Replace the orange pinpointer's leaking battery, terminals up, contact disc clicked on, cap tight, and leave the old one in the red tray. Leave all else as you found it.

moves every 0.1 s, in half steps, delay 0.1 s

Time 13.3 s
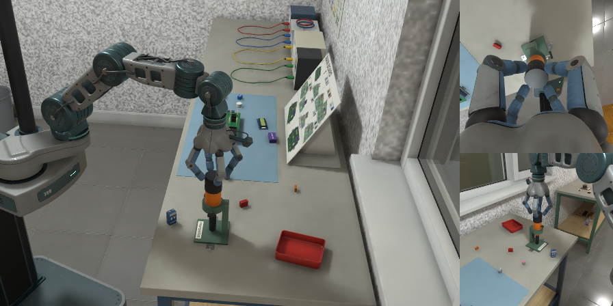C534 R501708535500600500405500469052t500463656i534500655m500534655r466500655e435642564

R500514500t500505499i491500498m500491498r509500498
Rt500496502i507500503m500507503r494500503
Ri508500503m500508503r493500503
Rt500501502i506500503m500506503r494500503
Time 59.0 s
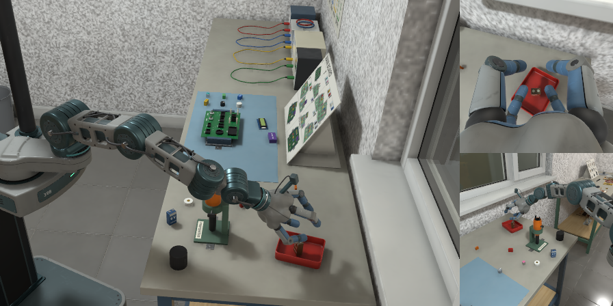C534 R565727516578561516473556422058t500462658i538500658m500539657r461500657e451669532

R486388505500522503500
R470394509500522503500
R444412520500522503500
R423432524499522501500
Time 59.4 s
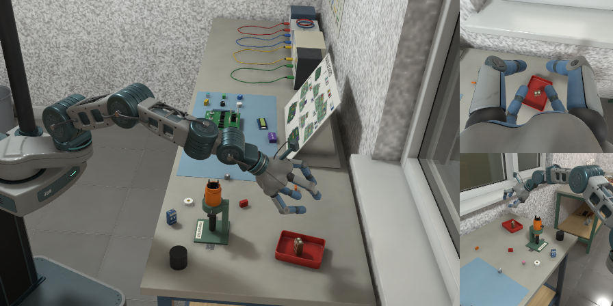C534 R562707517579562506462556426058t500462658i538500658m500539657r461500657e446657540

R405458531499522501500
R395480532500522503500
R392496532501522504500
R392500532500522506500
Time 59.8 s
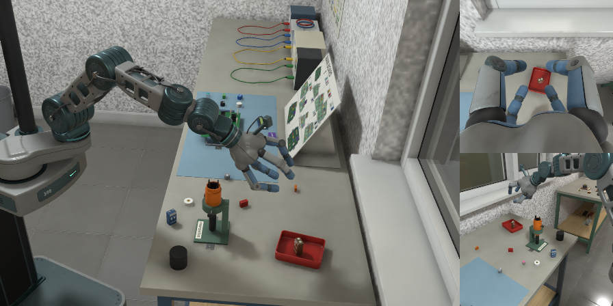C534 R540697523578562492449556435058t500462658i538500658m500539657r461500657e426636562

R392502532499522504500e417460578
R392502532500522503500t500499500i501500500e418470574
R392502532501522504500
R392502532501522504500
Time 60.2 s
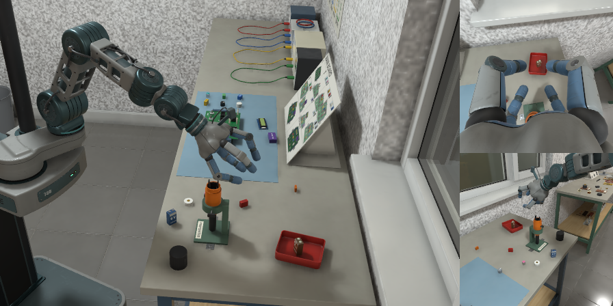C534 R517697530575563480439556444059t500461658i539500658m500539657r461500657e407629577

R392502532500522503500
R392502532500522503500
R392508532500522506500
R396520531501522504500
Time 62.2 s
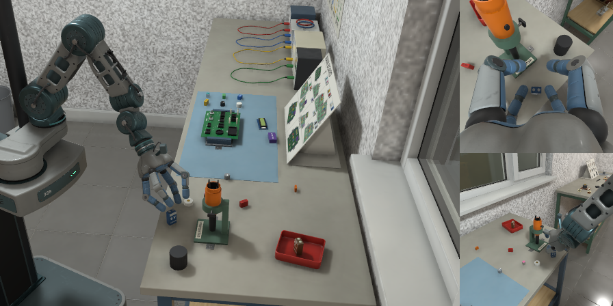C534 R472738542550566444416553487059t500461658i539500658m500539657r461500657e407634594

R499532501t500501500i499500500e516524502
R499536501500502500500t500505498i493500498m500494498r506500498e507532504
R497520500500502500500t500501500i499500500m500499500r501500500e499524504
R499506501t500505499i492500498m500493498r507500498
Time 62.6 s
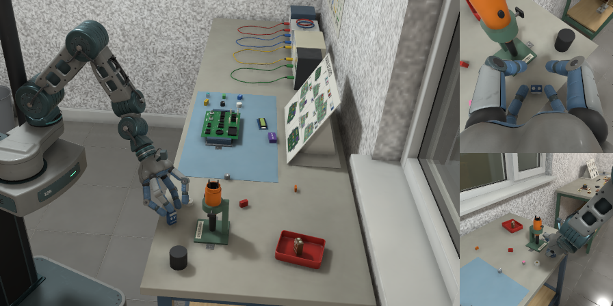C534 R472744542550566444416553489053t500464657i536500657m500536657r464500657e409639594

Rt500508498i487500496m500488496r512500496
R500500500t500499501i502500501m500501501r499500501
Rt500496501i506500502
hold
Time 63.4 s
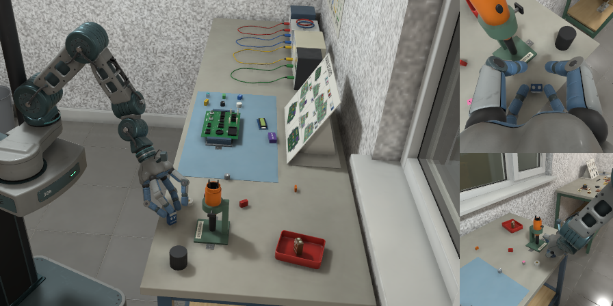C534 R472746543549567444416553488053t500464657i536500658m500536657r464500657e409640594

R500508500
hold
hold
Rt500504500i495500500m500495500r505500500
hold
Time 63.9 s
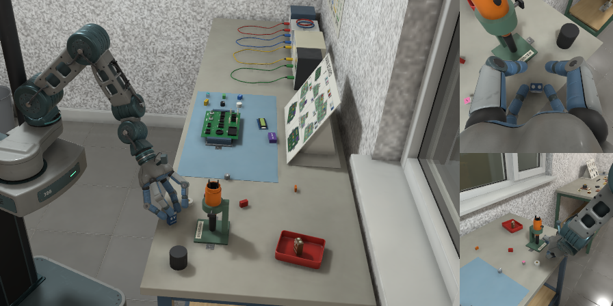C534 R472747543550567445416552487053t500464657i536500658m500536657r464500658e410641593

R500502500t500504500i495500500m500495500r505500500
Rt500504500i495500500m500495500r505500500
R500500500t500504500i496500500m500495500r504500500
Rt500502500i499500500m500499500r501500500
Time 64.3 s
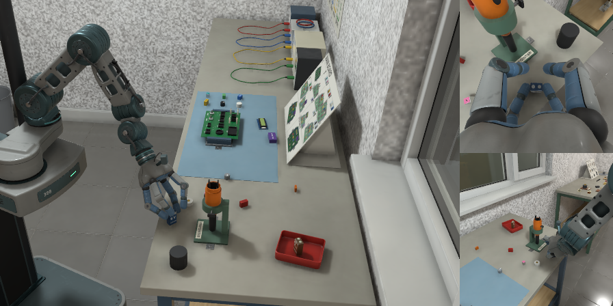C534 R472747543550567445416552487043t500469657i530500658m500531658r469500658e410641593

Rt500502499i495500498m500494498r506500498
Rt500506497i488500495m500486494r514500494
Rt500511495i481500491m500479490r521500490
Ri484500492m500479490r521500490
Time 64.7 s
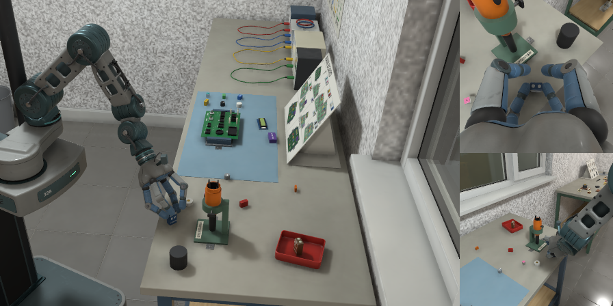C534 R472747543550567445416552487037t500473656i524500656m500529658r471500657e410641593

Ri491500496
Ri498500499
Rt500499500i501500501m500481491r519500491
Ri502500501m500482492r518500492
Rt500498501i503500502m500483493r517500493
Rt500500501i501500501m500482492r518500492
Rt500501500i500500499r519500492
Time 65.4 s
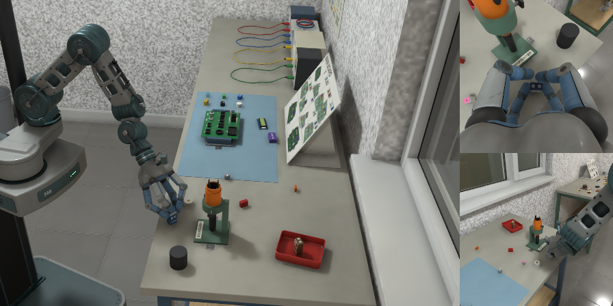C534 R472747543550567445416552487029t500480653i512500650m500528657r472500657e410641593

R500496500500498500500i499500500
R499476499500494500500t500499500i501500500m500483492r517500492
R499452499500488500500i502500501m500484493r516500493
R499424499500480500500i503500501m500485493
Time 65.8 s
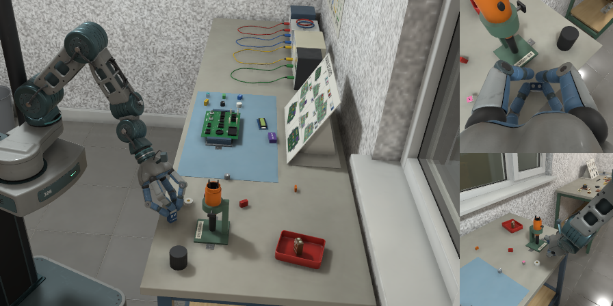C534 R472744543552567447416552485028t500481653i512500650m500528657r472500657e408639593

R497404497500474500500i501500500m500484493
R499394499500472500500t500501500i499500499m500482492r518500492
R500392497501470501500t500502499i497500498m500481491r519500491
R507392496501470501500i497500499m500480491r520500491
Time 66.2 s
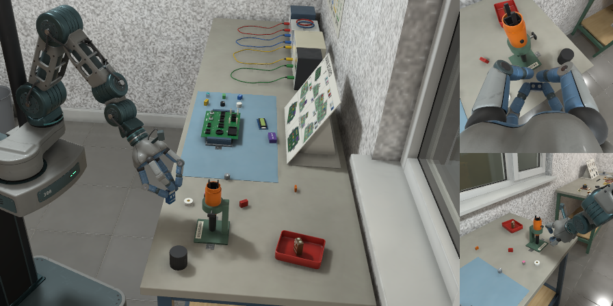C534 R472721543561567459421552467028t500481653i512500650m500528657r472500657e387625593

R513394493500470500500m500481491r519500491
R531402489501470499500i499500500
R554414484501468499500t500499501i501500501m500481492r519500492
R578436477500468500500m500482492r518500492
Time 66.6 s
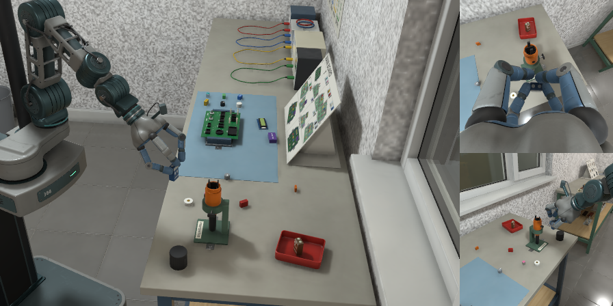C534 R478700541569567473430552451027t500482652i510500650m500528657r472500657e381623594

R592458472500470500500e562516446
R595478472501470499500i501500501m500483493r517500493
R585492476501470499500t500499500i502500501m500484493r516500493
R565506478501472499500t500498500i503500501m500485494r515500494
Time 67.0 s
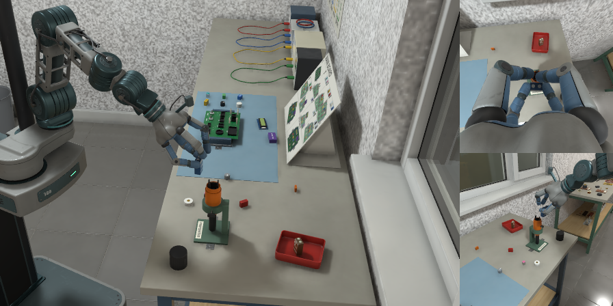C534 R497695536573568489442552437028t500481653i512500651m500528657r472500657e395626582

R544514485501476499500t500498501i503500501m500486494r514500494
R523514492500486497500t500499500i501500500m500484493r516500493
R509512497t500502499i497500498m500481491r519500491
Rt500503499i496500498m500480491r520500491
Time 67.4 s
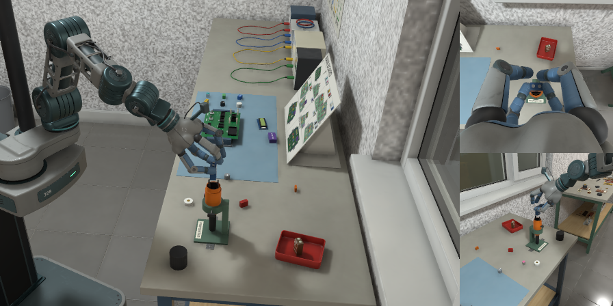C534 R503697534574567497450552431030t500479653i514500651m500528657r472500657e401629575

R500502500t500503499i496500498
Ri498500499
Rt500500499i499500500m500481492r519500492
Rt500499500i502500501m500482492r518500492
Rt500498501m500483493r517500493
Rt500499501m500482492r518500492
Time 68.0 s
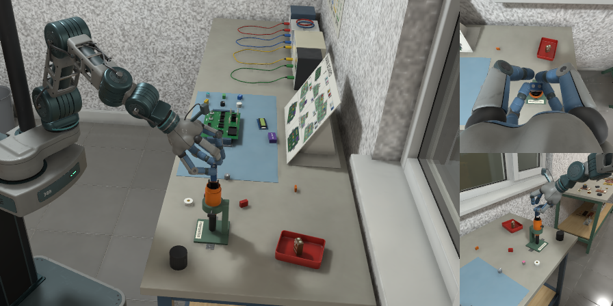C534 R503698535574567497450552431028t500481652i511500650m500528657r472500657e402629575

Ri499500500m500481492r519500492
Rt500501499m500481491r519500491
hold
R500500500t500501500i501500500m500482492r518500492
R499506501499498501500t500500501i501500500
R499514501500496503500
R499518501t500499500
R500520500t500499500i501500501m500483493r517500493
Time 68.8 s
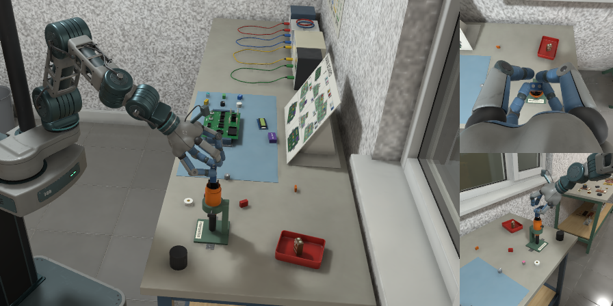C534 R503700535573568498450552430028t500481653i511500650m500528657r472500657e403629574

R499522501t500498501i503500502m500485494r515500494
R500522500i502500501m500484493r516500493
R500516500t500499500i500500499m500483493r517500493
R500508500i500500499
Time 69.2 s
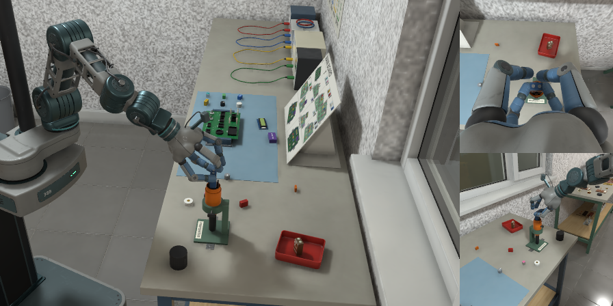C534 R503704535573568498450552430030t500480653i513500651m500528657r472500657e404630573

R500504500m500484493r516500493
R500502500t500502500i499500500m500482492r518500492
Rt500502499i497500499m500480491r520500491
Rt500502499
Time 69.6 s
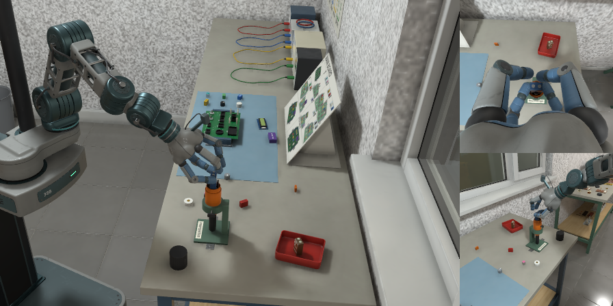C534 R503705535573568498450552430028t500481653i511500650m500528657r472500657e404630573

R500502500i499500500m500481492r519500492
R500514500t500499500i501500500m500482492r518500492
R500524500i501500501
R500524500
R499516501
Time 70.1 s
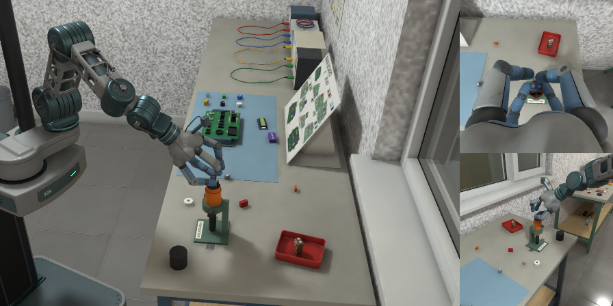C534 R503708535573568498450552430028t500481652i511500650m500528657r472500657e405631572

Rt500496502i506500502m500488495r512500495
R500502500t500489504i516500505m500499499r501500499
Rt500485505i523500507m500507501r493500501
Rt500488503i519500505m500508500r492500500
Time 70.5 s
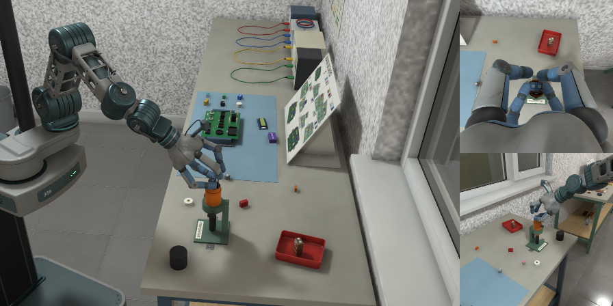C534 R503710535573568498450552430034t500476654i517500652m500529657r471500657e405632572

Rm500507500r493500500
Rm500504500r496500500
Rm500501500r499500500
Rm500499500
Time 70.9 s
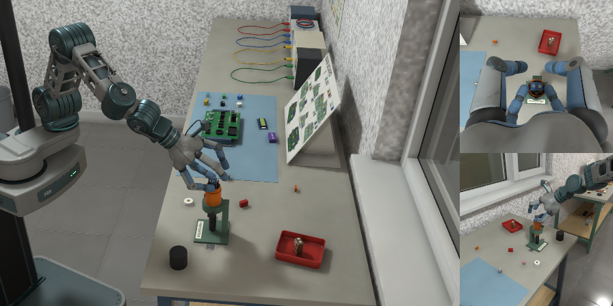C534 R503710535573568498450552430053t500464657i536500657m500536657r463500657e405632571

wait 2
R500478500
R497456503499500501500i499500500
R493450513490492510500t500504499i495500499m500495499r505500499
R487460524483484517500t500501500i499500500m500499500r502500500
R480476536478478521500t500504499i495500499m500494499r506500499
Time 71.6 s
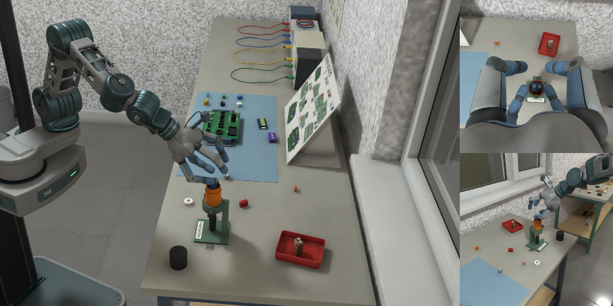C534 R502702537570571497451546426049t500466657i534500657m500534657r465500657e402629576

R469488549478476524500t500499500i501500500m500501500r499500500
R461494560480476525500t500502499i496500499m500496499r504500499
R456500570481476524500t500499501i501500501m500501501r499500501
R454508573481474524500t500503500i495500499m500495499r505500499
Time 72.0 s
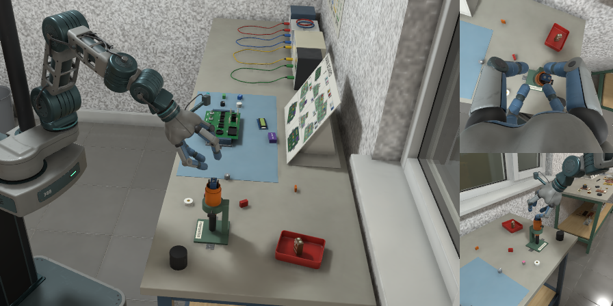C534 R496700546560580497458529414047t500467657i532500657m500532657r467500657e398626582

R454516573483474525500t500501501i501500501m500501501r500500501
R459532567485474525500t500503499i495500499m500495499r505500499
R464548560487472527500t500499501i501500501m500501501r499500501
R472564546488470525500t500500501e514514512
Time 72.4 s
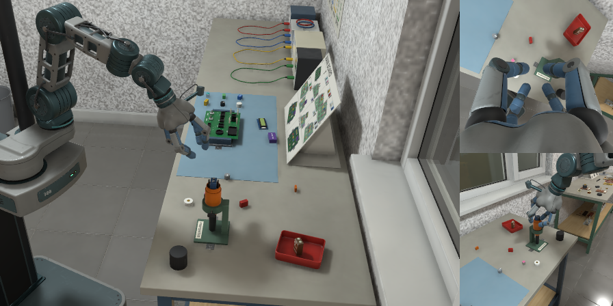C534 R485705562544590497474509404041t500469657i529500657m500529657r471500657e393625591

R481576532490470524500t500499501i501500501m500501501r499500501
R490584518490472524500t500501499i501500500m500501500r499500500
R498588507493472524500t500501499
R501588501494470523500
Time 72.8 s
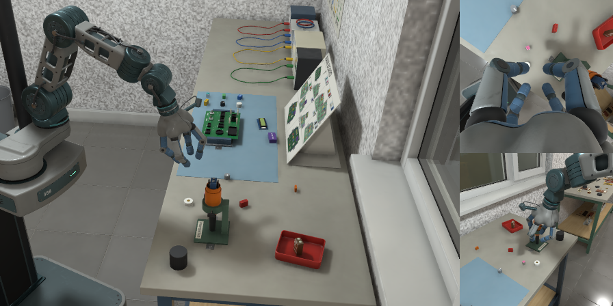C534 R481719568530595497493499400043t500469658i530500657m500531657r469500657e399628591

R501586499494468523500
R501584499497468523500
R503580500498470524500
R501566499500470523500e555544488
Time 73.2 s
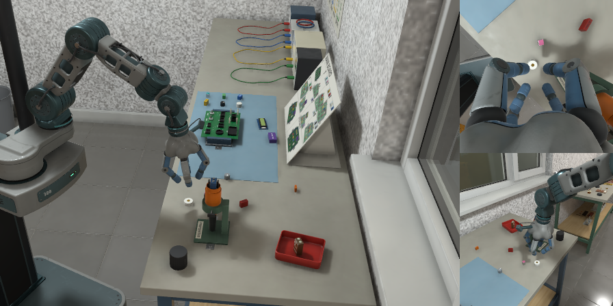C534 R481738568514599498516496401043t500469657i531500657m500531657r469500657e414635587

R500548500501472518500
R500532500501482510500
R501520499
R500510500
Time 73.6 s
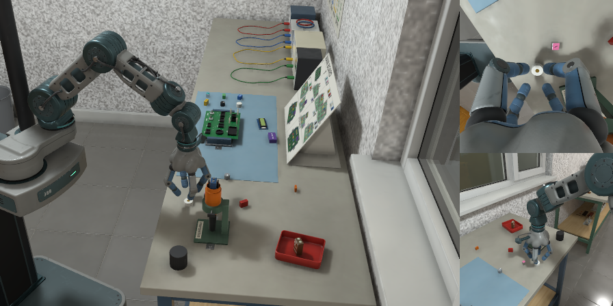C534 R481749568500600500535500406043t500469657i531500657m500531657r469500657e424643585

hold
hold
hold
R501514499t500501500i497500499m500497499r503500499
R501530499t500504498i492500497m500492497r508500497
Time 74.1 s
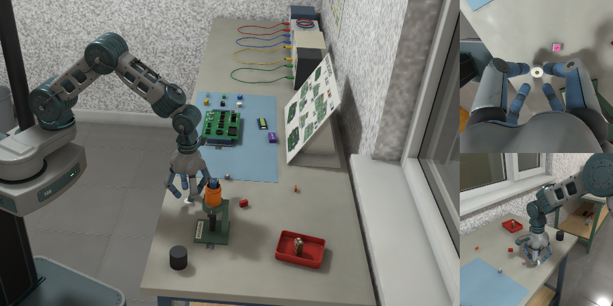C534 R481751569500600500535500406043t500469657i531500657m500531657r469500657e424643585

R501534499t500501500i498500500m500498500r502500500
R500528500t500504499i493500498m500493498r507500498
R499520499t500500502i502500502m500502502r498500502
R500512500t500502499i496500499m500497499r503500499
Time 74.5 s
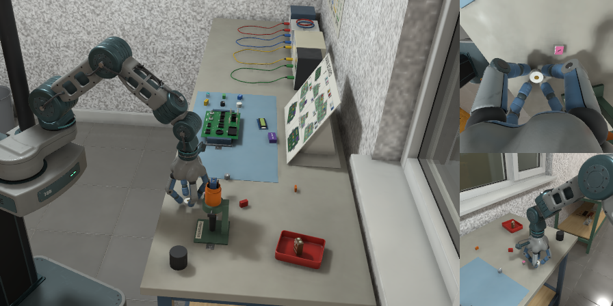C534 R481757568500600500535500406033t500473656i525500656m500525656r475500656e427647583

R500504500t500498501i503500502m500503502r497500502
Rt500499501i503500501m500503501
Rt500503501i498500501m500498501r502500501
hold
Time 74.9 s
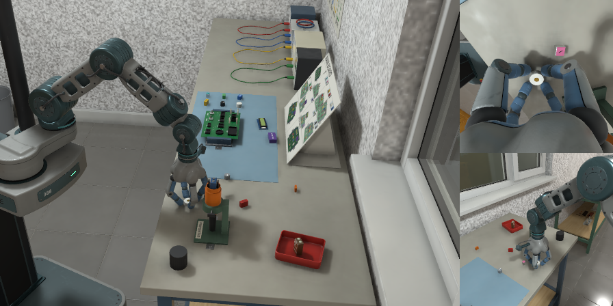C534 R481758568500600500535500406035t500472657i526500657m500526657r474500657e428647583

Rt500505500i496500500m500496500r504500500
Rt500505500i496500500m500496500r504500500
Ri496500500m500496500r504500500
Rt500502499i496500498m500496498r503500498
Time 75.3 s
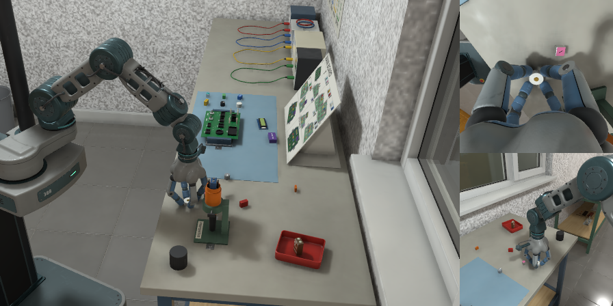C534 R481758568500600500535500406028t500477657i523500657m500524657r477500657e427647583

Rt500506497i490500495m500490495r510500495
Rt500510494i483500491m500483491r517500491
Rt500511495
Rt500510495
